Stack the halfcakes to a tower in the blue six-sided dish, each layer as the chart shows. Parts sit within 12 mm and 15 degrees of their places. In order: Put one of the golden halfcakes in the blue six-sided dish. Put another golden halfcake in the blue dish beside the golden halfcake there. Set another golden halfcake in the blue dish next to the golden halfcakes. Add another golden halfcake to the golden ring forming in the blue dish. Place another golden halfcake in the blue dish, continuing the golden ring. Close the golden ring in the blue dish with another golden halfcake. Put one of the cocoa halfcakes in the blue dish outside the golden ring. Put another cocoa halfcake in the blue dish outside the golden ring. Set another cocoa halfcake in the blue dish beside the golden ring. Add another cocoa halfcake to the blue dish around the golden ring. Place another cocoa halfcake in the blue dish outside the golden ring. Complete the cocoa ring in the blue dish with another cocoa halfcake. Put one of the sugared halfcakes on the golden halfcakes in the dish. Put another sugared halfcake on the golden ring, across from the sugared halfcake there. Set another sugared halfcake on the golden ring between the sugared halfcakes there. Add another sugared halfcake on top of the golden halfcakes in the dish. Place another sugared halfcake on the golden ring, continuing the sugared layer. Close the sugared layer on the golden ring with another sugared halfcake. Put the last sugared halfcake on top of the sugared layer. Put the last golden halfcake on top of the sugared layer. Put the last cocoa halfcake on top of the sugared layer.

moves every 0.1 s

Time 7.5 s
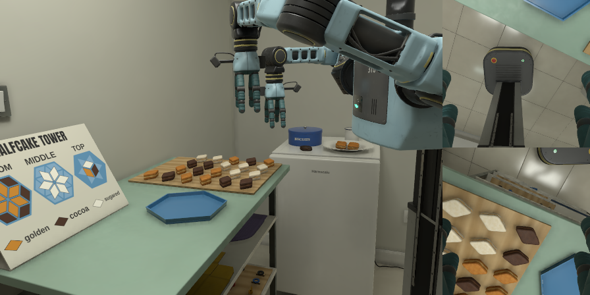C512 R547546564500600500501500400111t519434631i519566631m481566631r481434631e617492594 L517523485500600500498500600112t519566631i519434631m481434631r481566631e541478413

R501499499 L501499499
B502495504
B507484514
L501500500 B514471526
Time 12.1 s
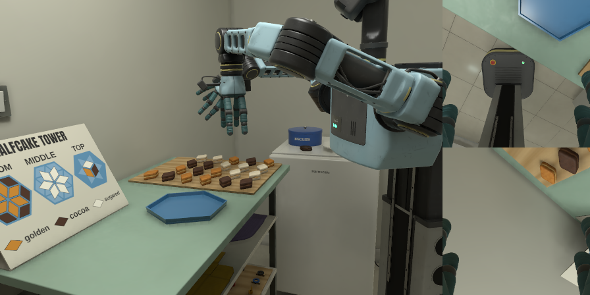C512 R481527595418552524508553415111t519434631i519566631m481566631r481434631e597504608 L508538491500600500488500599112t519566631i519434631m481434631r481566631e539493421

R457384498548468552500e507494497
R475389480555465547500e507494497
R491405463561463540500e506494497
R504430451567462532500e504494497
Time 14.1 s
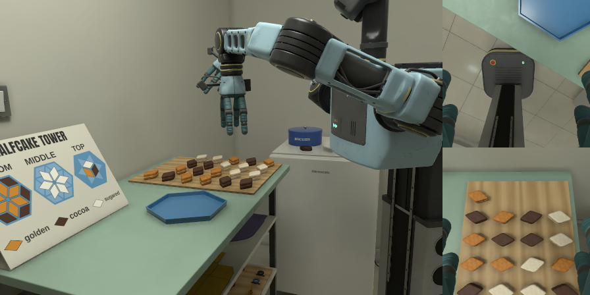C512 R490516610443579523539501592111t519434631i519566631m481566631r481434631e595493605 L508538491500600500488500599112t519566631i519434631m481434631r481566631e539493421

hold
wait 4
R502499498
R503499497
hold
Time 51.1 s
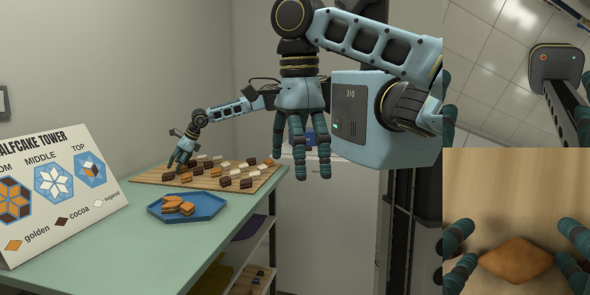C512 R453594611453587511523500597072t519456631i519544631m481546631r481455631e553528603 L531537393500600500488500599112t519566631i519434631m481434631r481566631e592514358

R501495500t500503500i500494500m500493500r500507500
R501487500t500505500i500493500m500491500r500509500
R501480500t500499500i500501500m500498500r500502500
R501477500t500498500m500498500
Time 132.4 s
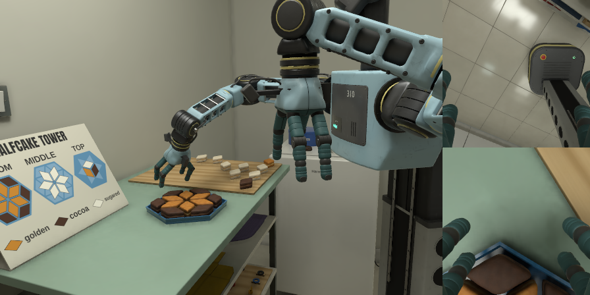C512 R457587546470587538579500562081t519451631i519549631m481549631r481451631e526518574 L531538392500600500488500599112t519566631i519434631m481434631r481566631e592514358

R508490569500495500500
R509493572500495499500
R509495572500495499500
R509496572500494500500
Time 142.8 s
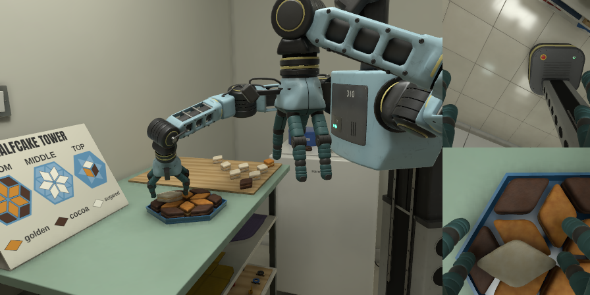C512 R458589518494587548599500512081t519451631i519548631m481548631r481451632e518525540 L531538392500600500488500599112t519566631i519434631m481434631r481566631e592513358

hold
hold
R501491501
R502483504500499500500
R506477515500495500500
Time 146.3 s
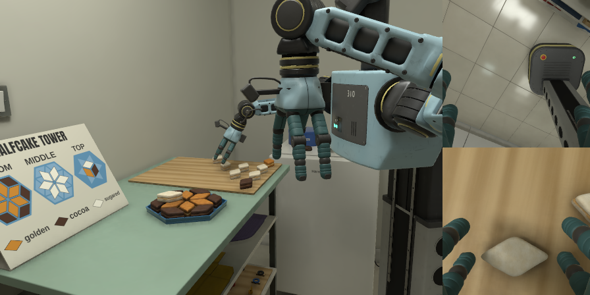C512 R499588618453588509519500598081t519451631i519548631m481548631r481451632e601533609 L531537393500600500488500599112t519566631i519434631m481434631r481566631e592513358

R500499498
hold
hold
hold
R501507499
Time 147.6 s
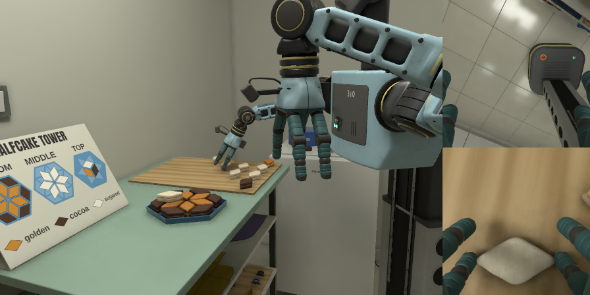C512 R499594618453588509519500598071t519457631i519544631m481545631r481454632e600532610 L531537393500600500488500599112t519566631i519434631m481434631r481566631e592513358

R501483500t500505500i500494500m500493500r500506500
R501478499i500494500
R501478499t500499500i500501500m500498500r500503500
R501485499i500503500r500503500e502504499
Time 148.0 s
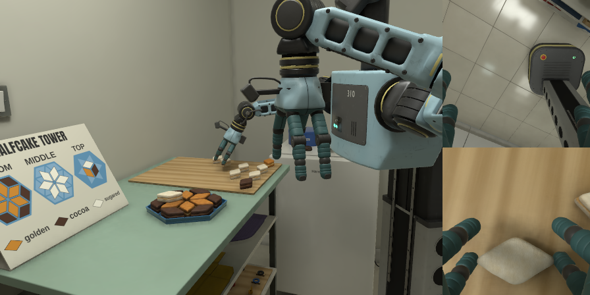C512 R499590618453588509519500598062t519461631i519540631m481544631r481454631e601532610 L531537393500600500488500599112t519566631i519434631m481434631r481566631e592513358

Rr500504500e502504499
Rr500504499
R501499500r500504499
Rm500497500r500504500
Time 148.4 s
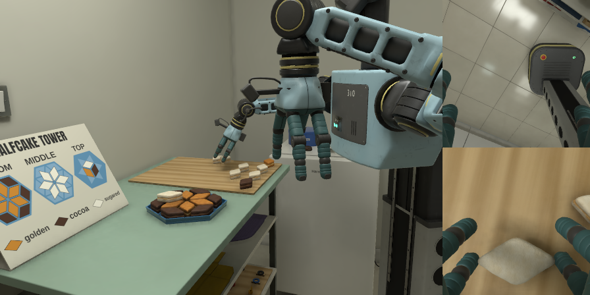C512 R499587618453588509519500598069t519458631i519543631m481545631r481455631e601533609 L531537393500600500488500599112t519566631i519434631m481434631r481566631e592513358

Rr500505500
R501498499m500496500
R500493495
R498486490m500495499
R495481478500501500500r500505500
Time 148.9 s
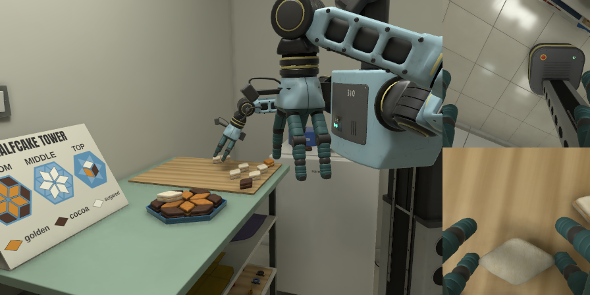C512 R499585617453588509519500598069t519457631i519543631m481545631r481456631e601533609 L531537393500600500488500599112t519566631i519434631m481434631r481566631e592513358

R492479465500503500500
R488481450500504500500m500495500
R485483440500504500500m500494500r500506500e470493504
R484486433500505500500
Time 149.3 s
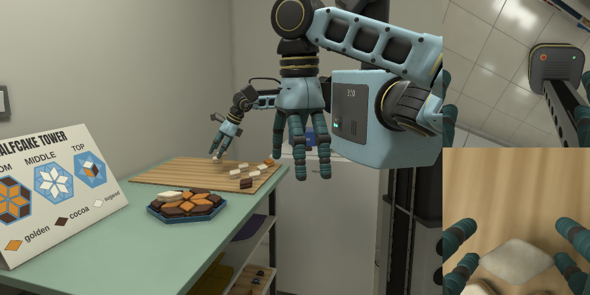C512 R494579603453588511523500597069t519457631i519543631m481545630r481456631e596530611 L531537393500600500488500599112t519566631i519434631m481434631r481566631e592513358

R484489431500505500500m500494501
R484492430500505500500r500506501
R483494429499505500500m500493501
R483495429499505501500
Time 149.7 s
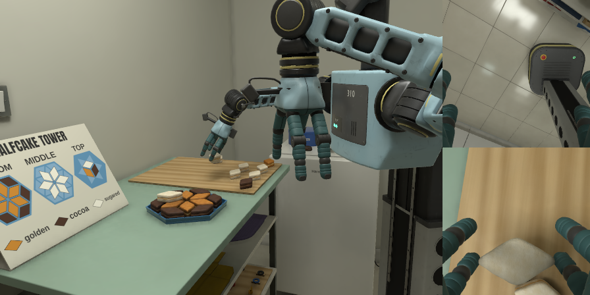C512 R488576581454588514528499596069t519457631i519543631m481544631r481456631e579525611 L531537393500600500488500599112t519566631i519434631m481434631r481566631e592513358

R483496429499505501500r500507500
R483498429500504501500m500493500
R483499429500504500500e432478467
R484501430499505500500e434478459
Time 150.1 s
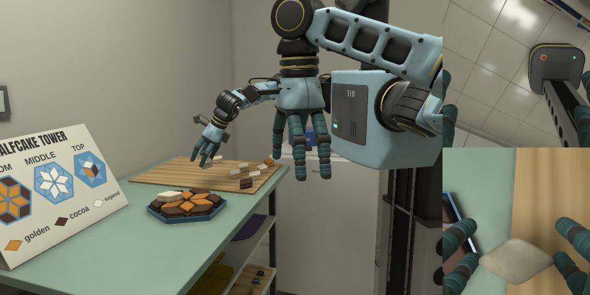C512 R481576558455587517533499594069t519457631i519543631m481544631r481456631e557519605 L531537393500600500488500599112t519566631i519434631m481434631r481566631e592513358

R484502430499505500500
R485504436499504500500
R487506443500503500500m500492500r500508500
R490507455499502501500
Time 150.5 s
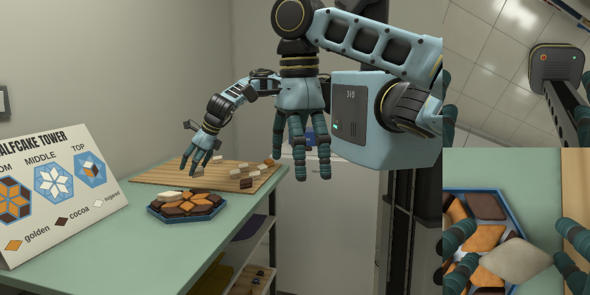C512 R475577537456588519539499592069t519457631i519543631m481544631r481456631e538513591 L531538392500600500488500599112t519566631i519434631m481434631r481566631e592514358

R494510468499502501500
R497514482
R499519492
R500522499
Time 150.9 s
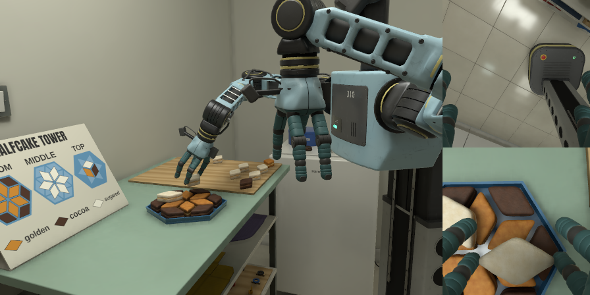C512 R472581528456588520540500592069t519457631i519543631m481544631r481456631e532514583 L531538392500600500488500599112t519566631i519434631m481434631r481566631e592514358

R501523501
R501519501m500491500
R501514501t500495500i500505500m500496500r500504500
R501508501500500500500t500493500i500506500m500499500r500501500
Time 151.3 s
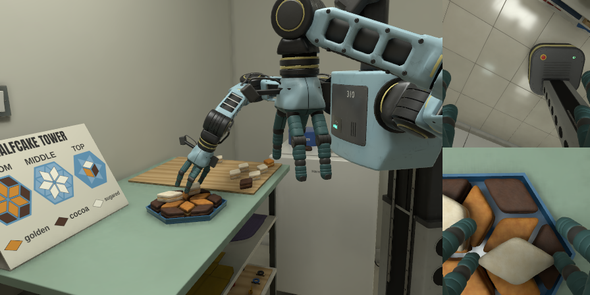C512 R472588528456588519540500592071t519456631i519544631m481544631r481456631e531517583 L531538392500600500488500599112t519566631i519434631m481434631r481566631e592514358

Rm500500501
Rm500500501r500500501
Rm500501500r500499500
Rm500501500r500499500
Rm500501500r500498500
R501499500m500502500r500497500
Rm500503500
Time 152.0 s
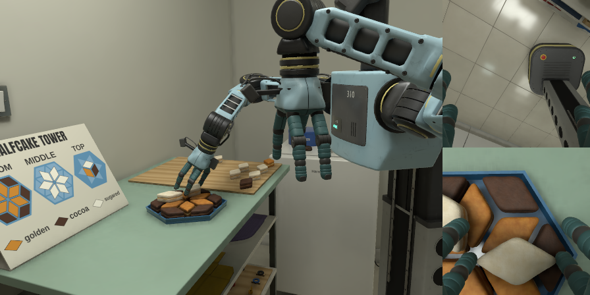C512 R472589528456588519540500592081t519451631i519548631m481547632r481453631e531518582 L531538392500600500488500599112t519566631i519434631m481434631r481566631e592514358

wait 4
R501500502
hold
hold
hold
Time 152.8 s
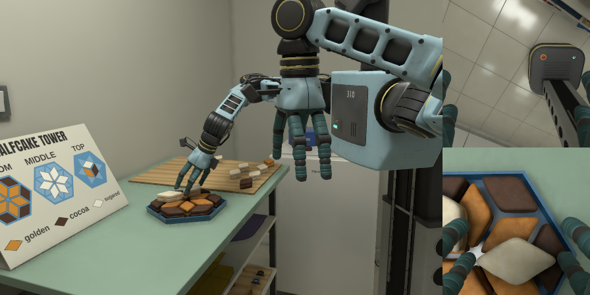C512 R472589528456588519540500592081t519451631i519548631m481549632r481452631e531518583 L531538392500600500488500599112t519566631i519434631m481434631r481566631e592514358

hold
R501491501
R501482503
R503477515
R505479531500501500500
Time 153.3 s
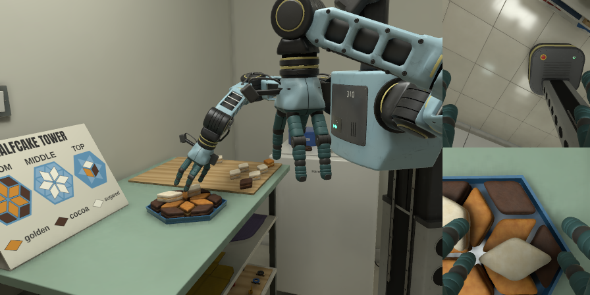C512 R473585529456588519540500592081t519451631i519548631m481549632r481452631e532516584 L531538392500600500488500599112t519566631i519434631m481434631r481566631e592514358

R507484549e529495534
R508489561500502500500
R508493568500502500500
R509495571500502500500
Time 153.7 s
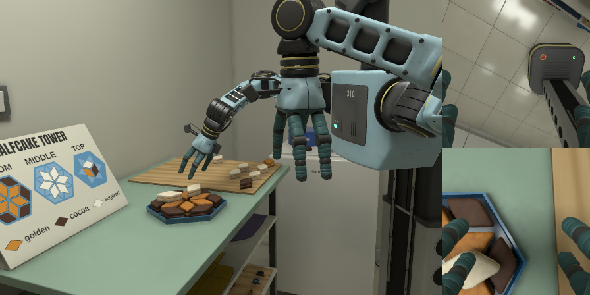C512 R475580547456587520541500591081t519451631i519548631m481549632r481452631e544516596 L531537392500600500488500599112t519566631i519434631m481434631r481566631e592513358

R509497571500502500500
R510498572501503500500
R510499571
R510499571501503500500
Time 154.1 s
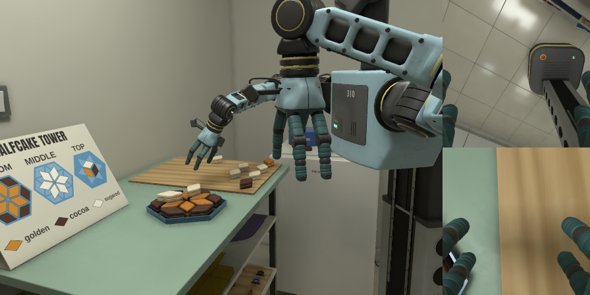C512 R479580570456588521544501590081t519451631i519548631m481549632r481452631e561520607 L531537393500600500488500599112t519566631i519434631m481434631r481566631e592513358

R509500571
R509501571500502500500
R509502571501502500500
R509502571501502500500e534511505
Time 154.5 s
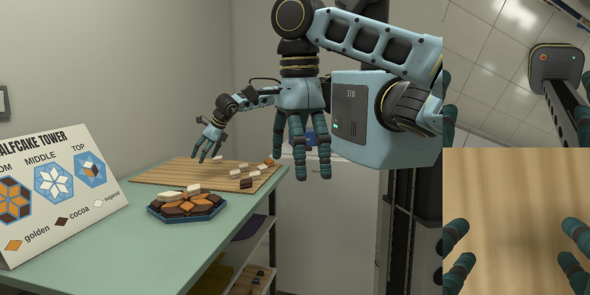C512 R482580593457588521545501589081t519451631i519548631m481549632r481452631e576524611 L531537393500600500488500599112t519566631i519434631m481434631r481566631e592513358

R509503571501502500500e529512503
R509504571500502500500
R510505570500503500500
R510506571
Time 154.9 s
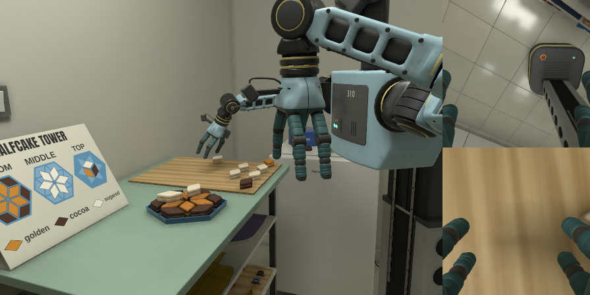C512 R486582616458588522547501588081t519451631i519548631m481549632r481452631e585528612 L531537393500600500488500599112t519566631i519434631m481434631r481566631e592513358

R510508570
R509510568501502501500
R508511561
R507511552
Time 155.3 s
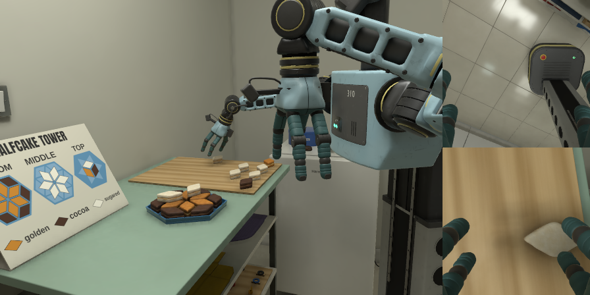C512 R489585639458588523549501587081t519451631i519548631m481549632r481452631e587528612 L531537393500600500488500599112t519566631i519434631m481434631r481566631e592513358

R505510538
R504509526501501500500e495503499
R502506513e495502500
hold
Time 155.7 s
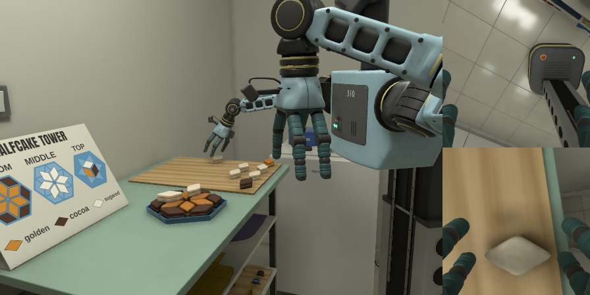C512 R491588649458588524550500587081t519451631i519548631m481549632r481452631e586528612 L531537393500600500488500599112t519566631i519434631m481434631r481566631e592513358

R501500501
hold
hold
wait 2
R501499498
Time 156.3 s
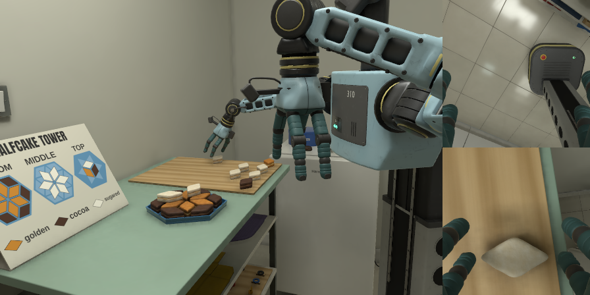C512 R491589650458588524550500587081t519451631i519548631m481549632r481452631e585528612 L531537393500600500488500599112t519566631i519434631m481434631r481566631e592514358

hold
R501499498
hold
hold
R501506499
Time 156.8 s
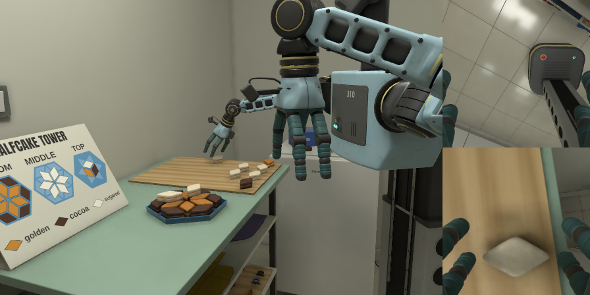C512 R491589649458588524550500587081t519451631i519548631m481549632r481452631e585528612 L531537393500600500488500599112t519566631i519434631m481434631r481566631e592514358

R501513499
R501516499
R501514499t500505500i500496500m500497500r500504500
R501509499
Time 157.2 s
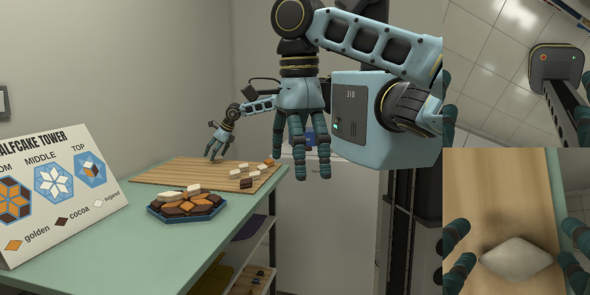C512 R491594649458588524550500587077t519453631i519547631m481548632r481453631e584528612 L531537393500600500488500599112t519566631i519434631m481434631r481566631e592514358

R501505499t500505500i500496500r500504500
Ri500497500m500497500r500503500
R501499499m500497500
R501491500t500501500m500499500
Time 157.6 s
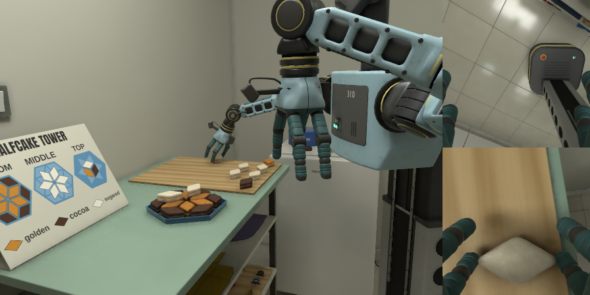C512 R491594649458588524550500587071t519456631i519544631m481546632r481455631e584528612 L531537393500600500488500599112t519566631i519434631m481434631r481566631e592514358

R501483500t500505500i500494500m500494500r500507500
R501477500i500494500
R501478499t500505500i500493500m500493500r500508500
R501484499t500497500i500503500m500497500r500501500
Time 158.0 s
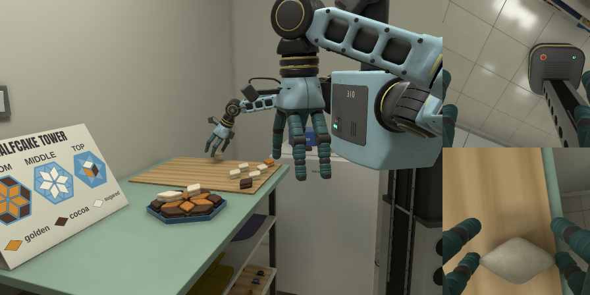C512 R491588649458588524550500587060t519462631i519538631m481545631r481457631e585528612 L531537393500600500488500599112t519566631i519434631m481434631r481566631e592514358

hold
Rm500496500
hold
Rr500502500
Rm500495499r500503500
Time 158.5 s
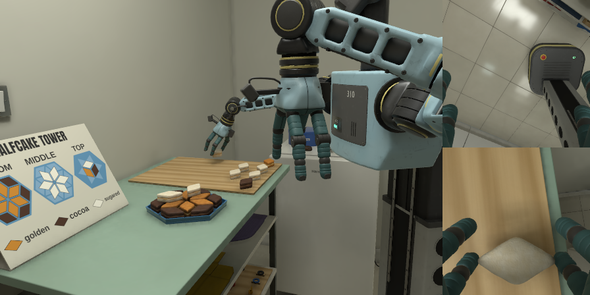C512 R491587649458588524550500587069t519457631i519542631m481545631r481455631e586528612 L531537393500600500488500599112t519566631i519434631m481434631r481566631e592514358

R501495497500499500500
R500489492500498500500r500504500
R497484481500495500500
R494482468500492500500r500505500
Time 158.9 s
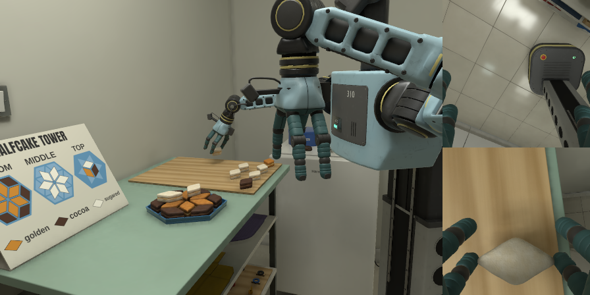C512 R490584646457588523547500588069t519457631i519543631m481544630r481455631e586528612 L531537393500600500488500599112t519566631i519434631m481434631r481566631e592514358

R491482454500488500500e503504499
R489484443500485500500m500495501
R487486435500482501500r500506500
R486489431499481500500
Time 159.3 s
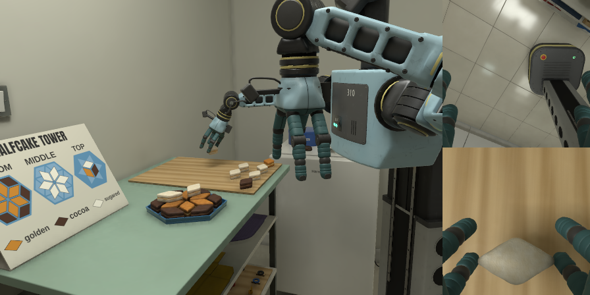C512 R485579628454587516532499595069t519457631i519543631m481544631r481455631e587528611 L531537393500600500488500599112t519566631i519434631m481434631r481566631e592513358

R486490429499481500500
R487492429499481500500m500494500r500506500
R487493429499481500500r500507500
R487495429499481500500
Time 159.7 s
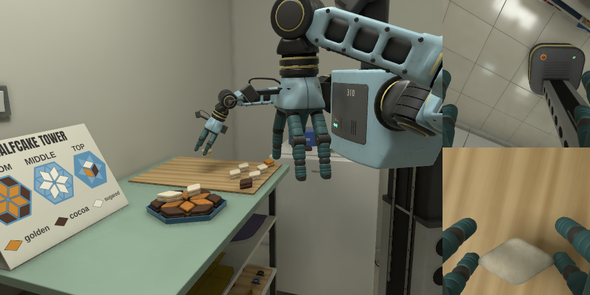C512 R479576605452587506511500599069t519457631i519543631m481544631r481456631e583526612 L531537393500600500488500599112t519566631i519434631m481434631r481566631e592513358

R487496429499481500500
R486497429499480500500
R486497429499480500500m500493500r500507500
R487498429499481500500
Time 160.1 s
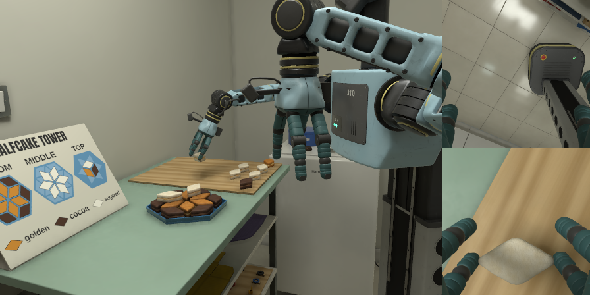C512 R474576582452588495490500599069t519457631i519543631m481544631r481456631e574523611 L531537393500600500488500599112t519566631i519434631m481434631r481566631e592513358

R487498429500481500500r500508500
R488499429500481500500
R487500429500481500500e459488482
R487500429499481500500e457487478
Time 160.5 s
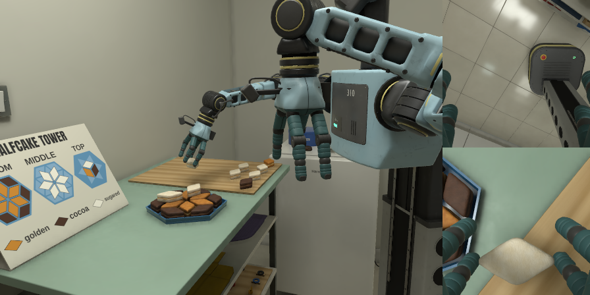C512 R468576559454588485469500595069t519457631i519543631m481544631r481456631e561519607 L531538393500600500488500599112t519566631i519434631m481434631r481566631e592513358

R487501430499481501500m500492500r500508500e456487474
R487502430499481501500e457489471
R488503433499482501500e459492469
R490505440499484500500e463495469
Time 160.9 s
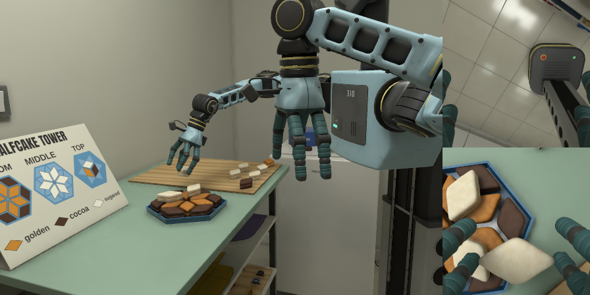C512 R463577536458588476450500587069t519457631i519543631m481544631r481456631e546516598 L531537392500600500488500599112t519566631i519434631m481434631r481566631e592513358

R492506450499487500500e470497472
R494507462499491500500r500509500
R496511476500494501500
R499516488m500491500
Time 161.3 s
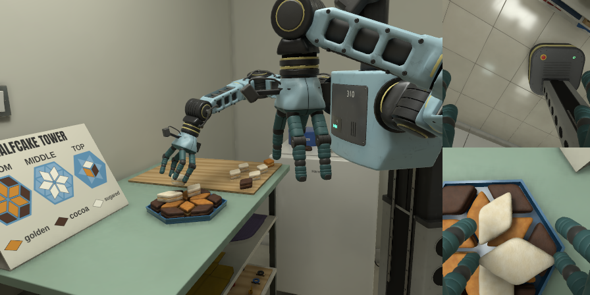C512 R461580524461588472441500581069t519457631i519543631m481544631r481457631e538515591 L531538392500600500488500599112t519566631i519434631m481434631r481566631e592514358

R500521496
R501523500
R501521501
R501516501
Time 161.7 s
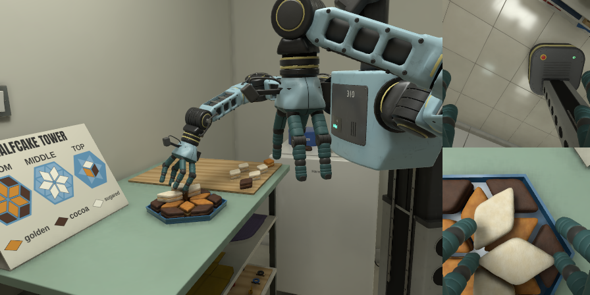C512 R460587523461588471441500580069t519457631i519543631m481544631r481457631e536517589 L531537392500600500488500599112t519566631i519434631m481434631r481566631e592514358

R501510501t500494500i500506500m500498501r500502501
Rm500499501r500501501
Rt500495500m500500501r500500501
Rr500500501
Rm500501500r500499500
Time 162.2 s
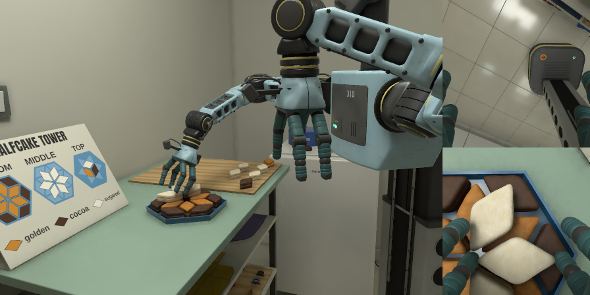C512 R460589523461587471441500580081t519451631i519548631m481546632r481454632e536518589 L531538392500600500488500599112t519566631i519434631m481434631r481566631e592514358

Ri500501500r500499500
Rm500501500r500498500
Rm500502499r500497499
Rm500503499
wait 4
R501500501
hold
hold
R501491501
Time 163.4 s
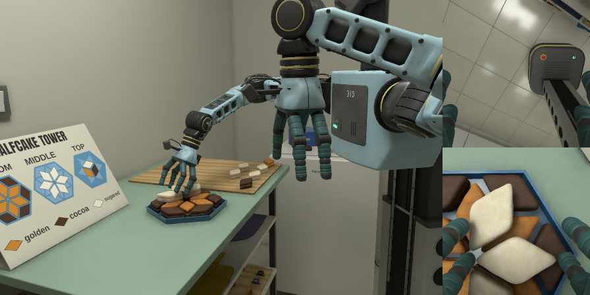C512 R460589523461587471441500580081t519451631i519549631m481549631r481451631e536518589 L531538392500600500488500599112t519566631i519434631m481434631r481566631e592514358

R502482503
R505477514499504500500
R509478528499508500500
R513483545500514500500
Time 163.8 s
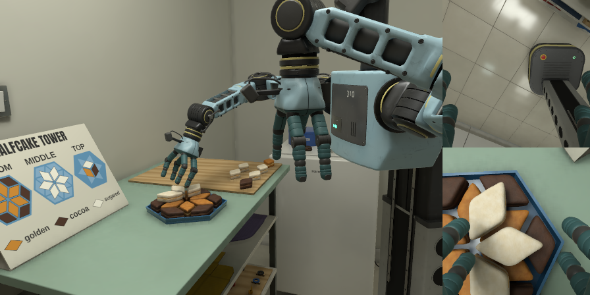C512 R462582528459587473445500583081t519451631i519549631m481549631r481451631e539517592 L531538392500600500488500599112t519566631i519434631m481434631r481566631e592514358

R516488557500517500500
R518492564500520500500
R519495566500520500500
R519496566500521499500
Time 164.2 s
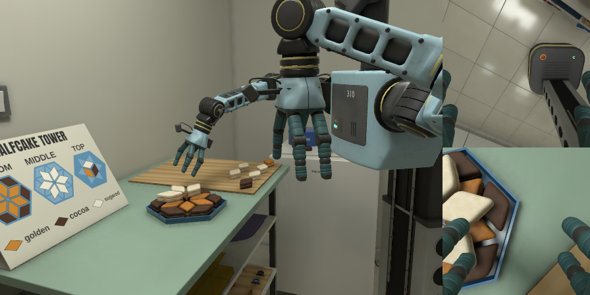C512 R468580549454587482464500593081t519451631i519549631m481549631r481451631e552518602 L531537393500600500488500599112t519566631i519434631m481434631r481566631e592514358

R519498567500521499500
R519498567501521499500
R519499567501520500500
R519500567501520500500
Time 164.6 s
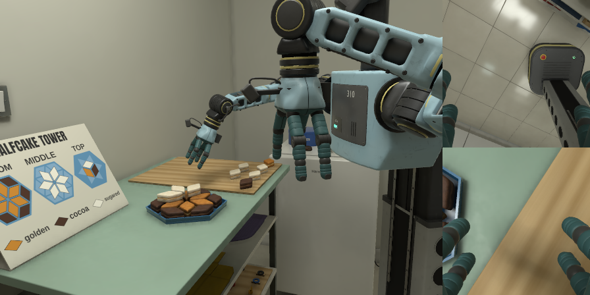C512 R475579570452587492486501599081t519451631i519549631m481549631r481451631e567522609 L531537393500600500488500599112t519566631i519434631m481434631r481566631e592514358

R520501567501520500500
R520501567500520500500
R520502567500520500500e536513504
R520502567501520500500e533513503
